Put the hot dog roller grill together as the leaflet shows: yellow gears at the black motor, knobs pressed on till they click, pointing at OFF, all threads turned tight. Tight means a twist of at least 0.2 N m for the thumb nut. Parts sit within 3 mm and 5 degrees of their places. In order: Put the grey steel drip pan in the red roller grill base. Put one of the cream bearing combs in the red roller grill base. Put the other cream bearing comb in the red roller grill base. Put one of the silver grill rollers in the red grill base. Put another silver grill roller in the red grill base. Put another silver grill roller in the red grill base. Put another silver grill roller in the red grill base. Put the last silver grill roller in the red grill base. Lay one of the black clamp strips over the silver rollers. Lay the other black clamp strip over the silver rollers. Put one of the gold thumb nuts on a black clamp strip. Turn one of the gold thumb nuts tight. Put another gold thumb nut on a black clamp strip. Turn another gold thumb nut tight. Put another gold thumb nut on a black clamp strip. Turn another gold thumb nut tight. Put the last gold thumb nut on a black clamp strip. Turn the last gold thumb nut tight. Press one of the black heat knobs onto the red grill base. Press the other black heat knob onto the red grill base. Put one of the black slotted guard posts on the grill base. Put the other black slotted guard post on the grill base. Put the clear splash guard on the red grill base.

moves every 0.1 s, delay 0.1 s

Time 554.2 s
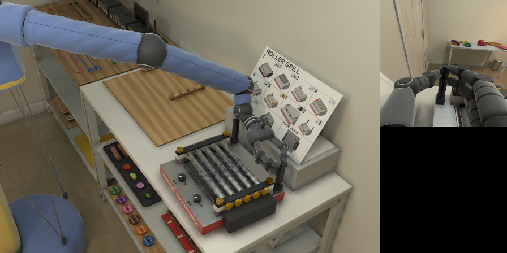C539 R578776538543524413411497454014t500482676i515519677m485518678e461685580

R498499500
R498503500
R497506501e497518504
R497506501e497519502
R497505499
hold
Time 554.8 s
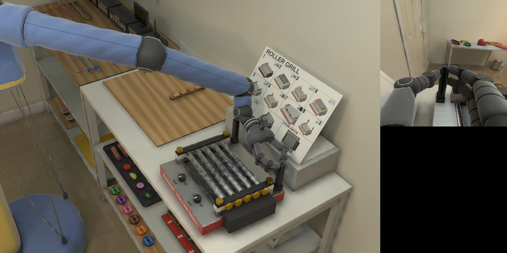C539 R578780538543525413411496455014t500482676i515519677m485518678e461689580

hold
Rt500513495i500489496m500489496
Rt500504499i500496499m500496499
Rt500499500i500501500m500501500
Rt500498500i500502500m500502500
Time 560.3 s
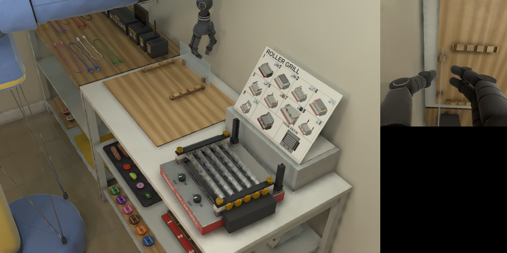C539 R515778738500600500415500447029t500474677i515525678m485525678e451660654

R498500500
hold
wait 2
R498498500
hold
hold
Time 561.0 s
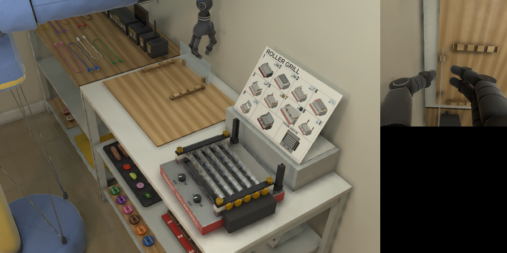C539 R515778738500600500415500447029t500474677i515525678m485525678e450660655

hold
R491500513
R483502527
R477506537
R477510537
R481514529
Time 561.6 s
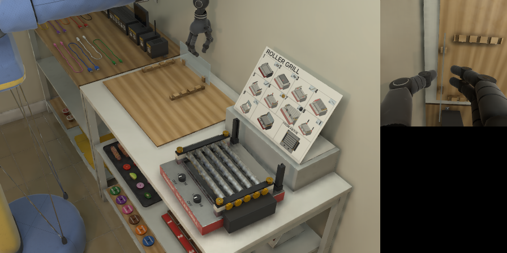C539 R509780750500600500415499447029t500474677i515525678m485525678e444664668

R488516517
R494515506
R497514500
R498508499
hold
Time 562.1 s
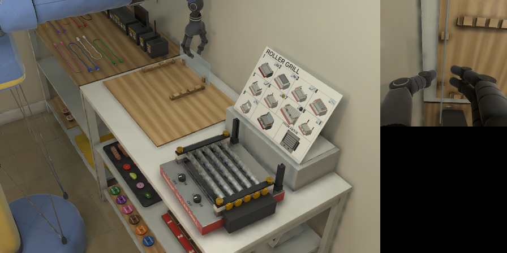C539 R505789756500600499415499447029t500474677i515525678m485525678e439671674

hold
hold
hold
hold
Rt500505500i500496500m500495500
hold
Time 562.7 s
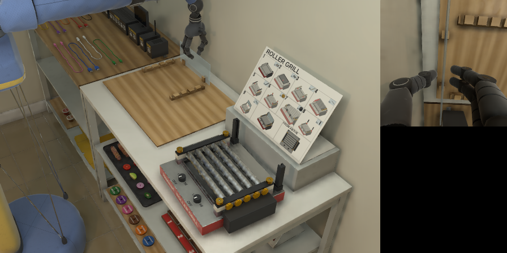C539 R505789757500600500415500447029t500474677i515525678m485525678e440671673

Rt500505500i500496500
Rt500505500i500496500m500495500
Rt500505500i500496500m500495500
Rt500505500i500496500m500495500
Rt500505500i500496500m500495500
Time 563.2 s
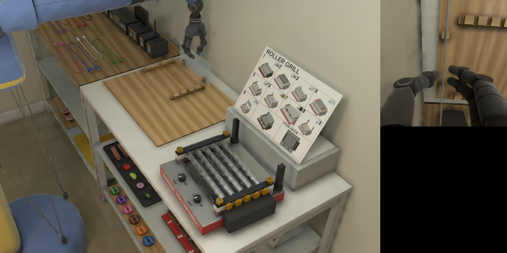C539 R505789757500600500415500447013t500482677i515519678m485517678e440671673

Rt500505500i500496500m500495500
Rt500505500i500496500m500495500
Rt500505500i500496500m500495500
Rt500502500i500496500m500495500
Rt500499500i500496501m500500499
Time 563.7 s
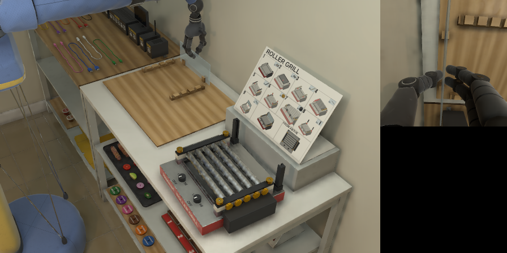C539 R505789757500600500415500447002t500488677i515513678m485512679e440671673

Ri500495500m500500499
Rt500502499i500499500m500498499
Rt500512495i500494497m500491497
Rt500520491i500488494m500484494
Rt500525487i500483491m500480491
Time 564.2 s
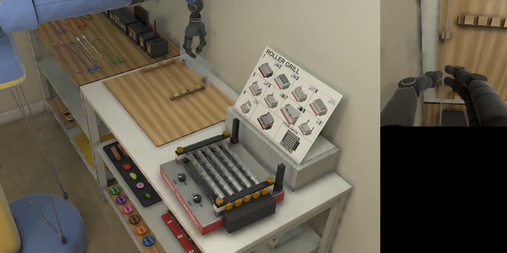C539 R505789757500600500415500447000t500488677i515511678m485510678e440671673

hold
R497491499
R497478499
R498462497
R499451493
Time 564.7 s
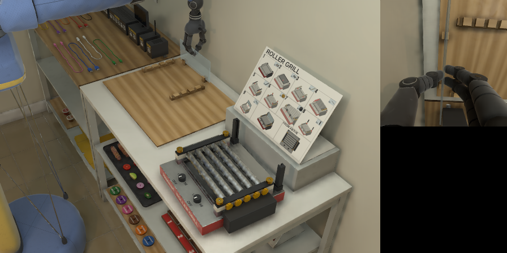C539 R505781757500600500415500447000t500490676i515510677m485510678e442665670

R500446482e511465481
R501447469e515462469
R503452456e518465458
R505459447e516463454
R507467442e514467451
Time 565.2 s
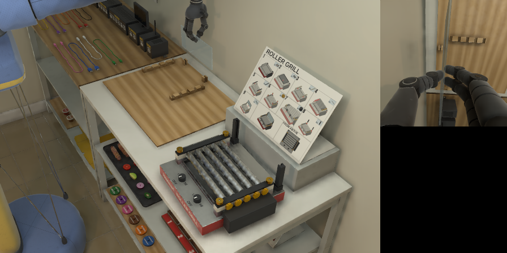C539 R507756738501600500415501447000t500490676i515510678m485510678e452642646

R507472440499501502500e512475449
R507477438
R508481437
R509484436
R511485435499501501500
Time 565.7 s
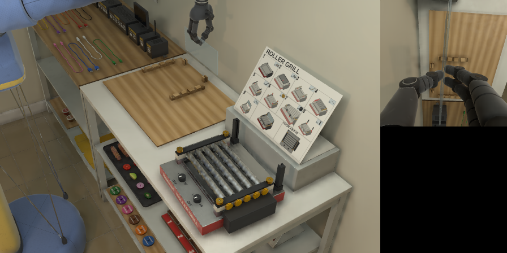C539 R512744705500600500415500448000t500490676i515510678m485510678e458630614

R511488435
R511489437499501501500e500494454
R512491437e499496458
R513492437499501501500e498499458
R513494437e497500460
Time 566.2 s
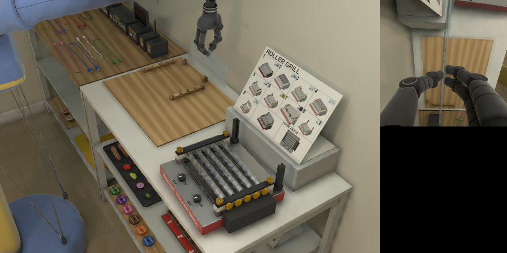C539 R520740670498600499414498449000t500490676i515510678m485510678e458626585

R514494436e496501462
R515495437499501501500e495503465
R516496437e495504468
R517496438e495504470
R517498438499501500500e495505473
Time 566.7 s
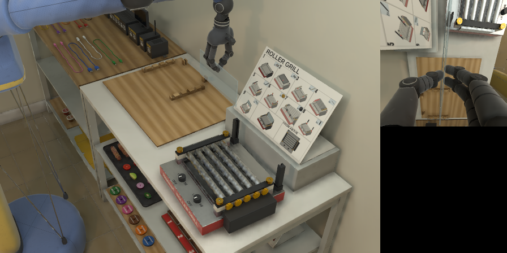C539 R529739635497600499413497450000t500490676i515510678m485510678e455626562

R518499438e495505477
R519499438t500522489i500483492m500480491
R520500439499501500500
R521501439
R522501440
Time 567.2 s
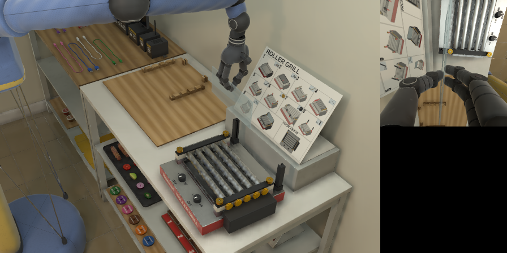C539 R541740601496600499412496452000t500490676i515510678m485509678e451629549

R522502440499501500500
R522503441
R523503444
R520503453
R514502466
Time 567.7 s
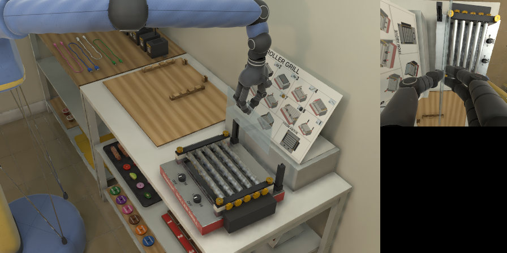C539 R554743570495600499412495453000t500490676i515510678m485509678e452634547

R508500480
R502497492
R498497500499501500500
hold
R497498501499500500500
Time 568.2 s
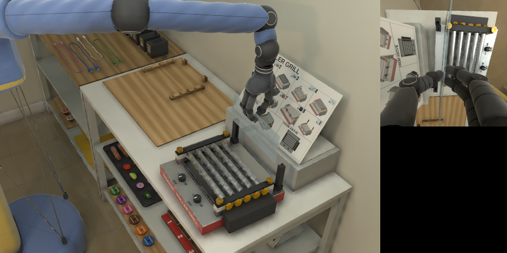C539 R557743565495600498412495453000t500490676i515510678m485509678e453636549

hold
hold
hold
hold
hold
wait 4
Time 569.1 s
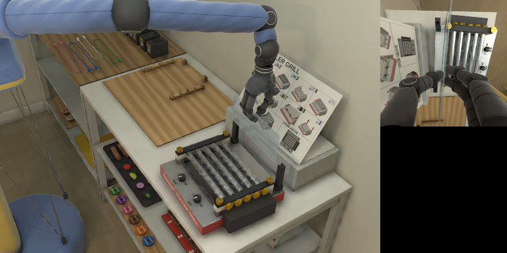C539 R557743565495600497412494453000t500490676i515510678m485509678e453636549

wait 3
R505498505498499499500
R513500509497498499500
R511502509497498499500m500480490
R505504505
R500504500
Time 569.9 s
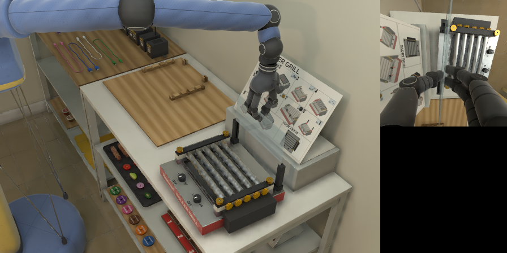C539 R562745568496600494413493451000t500490676i515510678m485509678e456638558

R497504499
R495502501
R495500504
R496501505
R497504503
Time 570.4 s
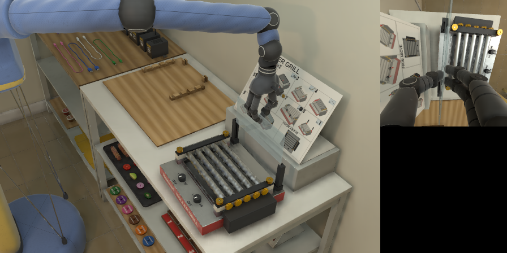C539 R562747568496600494413494451000t500490676i515510678m485509678e456639557

R497505501
R497505500
R497502500
hold
hold
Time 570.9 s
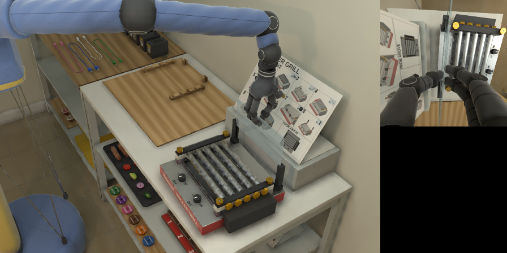C539 R562750569496600494413494451000t500489676i515510678m485509678e457640557

hold
hold
R497498500
R497499500
R498504497501500501500
R500510495503500502500
